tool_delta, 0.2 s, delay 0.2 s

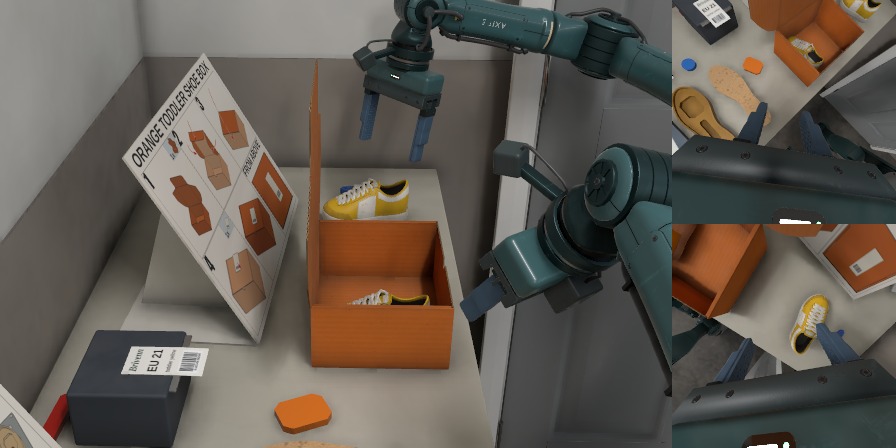R 86 488 1163, -16 98 -6, -75 -9 65, 86. L 153 429 647, -34 79 51, 83 0 56, 46. Base. Camera 655, 0 48 88, 100 0 0

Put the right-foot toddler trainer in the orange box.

R450546545498501561500 L500500500
